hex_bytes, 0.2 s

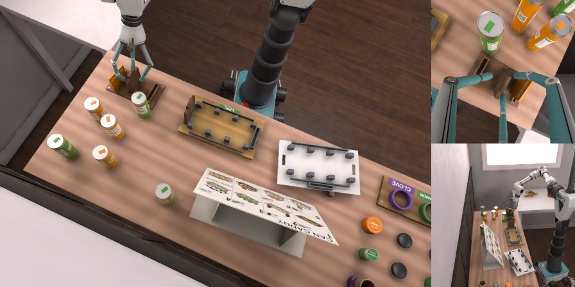R -229 902 577, -14 94 -31, -91 0 41, 55, tips 0 -34 199, 29 17 199, -29 17 199. Base. Camera 991, 7 94 34, 100 -7 0

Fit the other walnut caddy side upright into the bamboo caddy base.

7EE7FC815800800800AF0800800800800800800800800800800800800
